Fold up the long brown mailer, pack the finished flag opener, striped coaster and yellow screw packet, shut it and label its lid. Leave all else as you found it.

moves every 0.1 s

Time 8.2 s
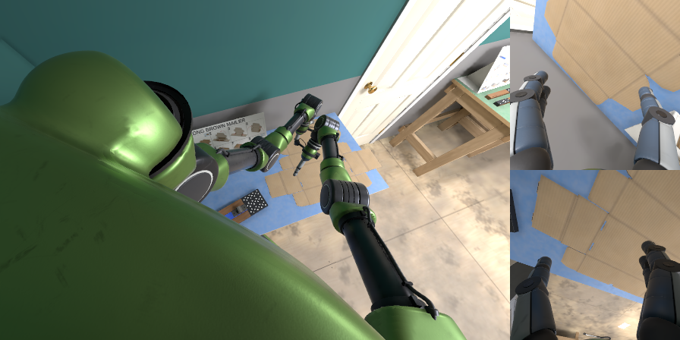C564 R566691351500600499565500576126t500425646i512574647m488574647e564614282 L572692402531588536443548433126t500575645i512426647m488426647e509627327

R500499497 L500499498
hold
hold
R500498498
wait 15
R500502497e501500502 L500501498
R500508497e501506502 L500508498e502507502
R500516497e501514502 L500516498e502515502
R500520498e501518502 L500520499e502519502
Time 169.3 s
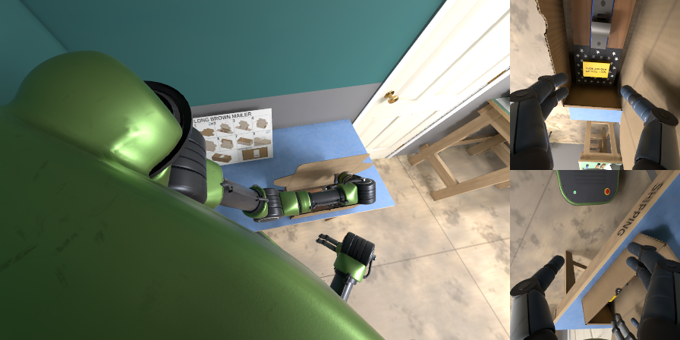C564 R583696254482596522423472557091t500445646i512554647m488554647e534646178 L602693316519598503484500599076t500547645i512453647m488454647e511641285

R524480519505483495500i500498500m500498500 L422470480t500495500i500505500
R528476523505480494500t500504500i500496500m500496500 L420470482499503499500t500495500i500505500m500505500
R531475524506479494500i500496500m500496500 L420470484499504499500t500491500i500508500m500508500
R531475525506478493500t500504500i500496500m500495500 L420469486499504499500t500489500i500512500m500512500
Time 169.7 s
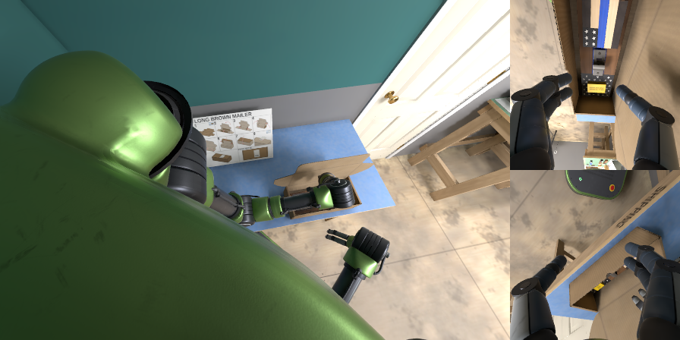C564 R592688261482595524411474538084t500449646i512550647m488550647e536648185 L578684310521598502488501599060t500538645i512461647m488461647e489650282

R532475525506478493500t500507500i500492500m500492500 L421468489499505499500t500499500i500501500m500501500
R532475524506478493500t500504500i500496500m500495500 L421467493499505499500t500494499i500505499m500504499
R531474524506479494500t500507500i500493500m500492500 L421466500499505499500t500499500i500501500m500501500
R531475524506479494500t500504500m500495500 L424467513500504499500t500494499i500505499m500506499
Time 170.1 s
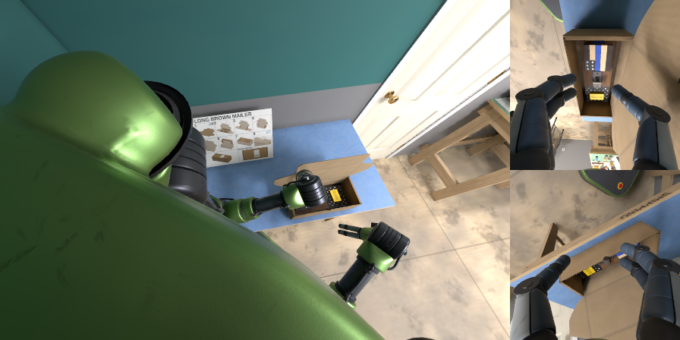C564 R602681269482595526403479513070t500456646i512543647m488542647e540650194 L554673309523597500493502600050t500533645i512466646m488466646e466652279

R531475525506479494500t500507500i500492500m500492500 L428468527500504499500t500498500i500503500m500503500
R532475525506478493500t500510500i500495500m500495500 L437472543500504499500t500497500
R532475525507478493500t500508500i500492500m500495500 L446475555500506498500t500493499i500506499m500505499
R532475524507478494500i500495500m500495500 L458481566499510497500t500499500i500501500m500501500
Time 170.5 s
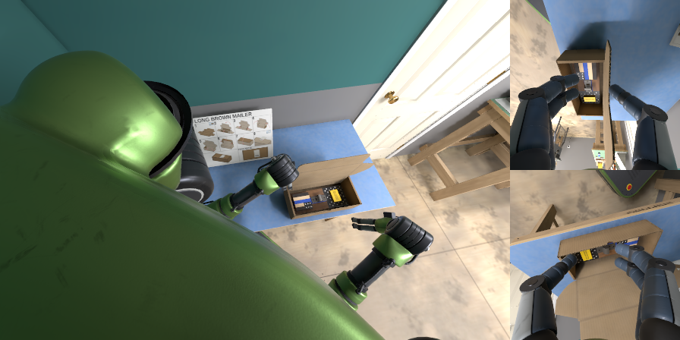C564 R613673277482594528402485488054t500465646i512536647m488536647e548652203 L535664322525597497499503600040t500528644i512471646m488470646e454651273

R532475524507479494500t500505500i500495500m500495500 L469487574499514495500t500496500i500504500m500505500
R531476523506479494500i500495500m500495500 L480493578499518493500t500504501i500499501m500499501
R530477522506481494500t500505499 L487497578499519492500
R524481518505484495500t500501500 L491499567500517492500
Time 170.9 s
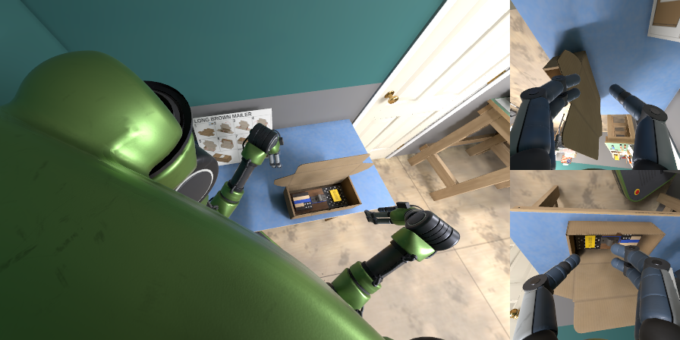C564 R623666285482594530406493466044t500470646i512531647m488531647e557652212 L528662346530595489518506598043t500530645i512471646m488470647e463652273

R518484514504488496500 L494499552500514494500
R510490508t500499500 L495499531
R504494503501496499500 L497498514501504498500
hold
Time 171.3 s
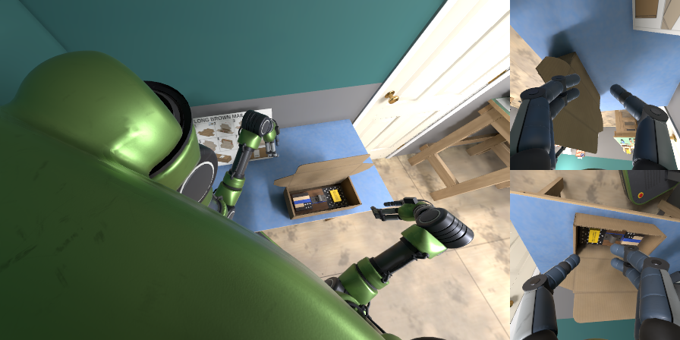C564 R626662287481593531409496458044t500469646i512530647m488531647e562651215 L527662356533593486528505596044t500531645i512470647m488470647e469652280

hold
hold
hold
hold
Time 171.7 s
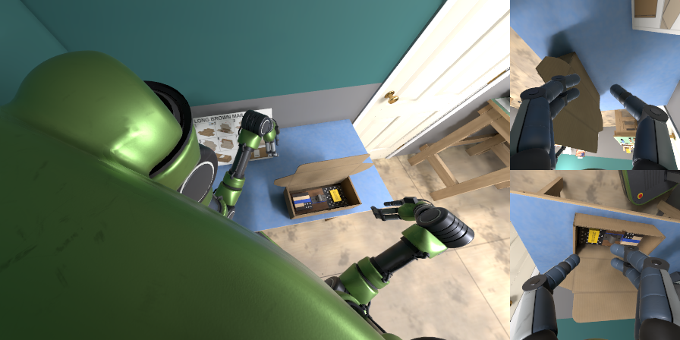C564 R626662288481593531410496457044t500469646i512530647m488531647e562651216 L527662357533593487527504596044t500531645i512470647m488470647e469652281

hold
R498499499 L500500499
hold
hold
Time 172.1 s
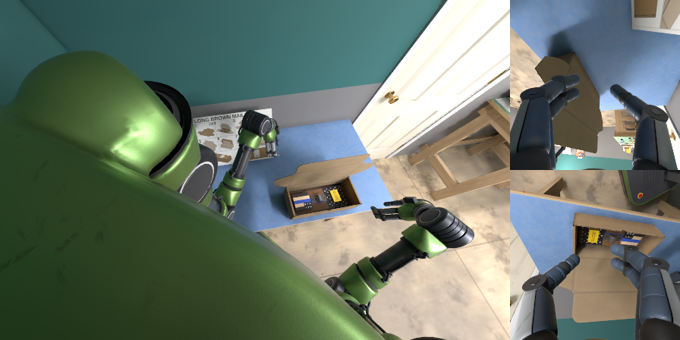C564 R626662287481593531410496457044t500469646i512530647m488531647e562651215 L528662356533593487527504596044t500531645i512470647m488470647e469652281

L500500499
hold
hold
B500498502
B500493508
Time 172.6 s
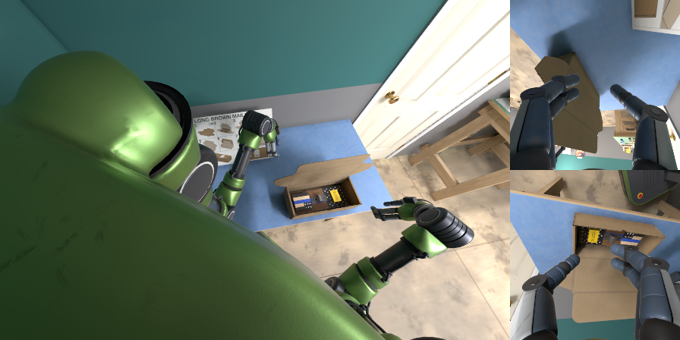C564 R626662287481593530410496457044t500469646i512530647m488531647e562651215 L528662356533593486527504596044t500531645i512470647m488470647e469652281

B501484516
B502476525
B503468533
B504460542
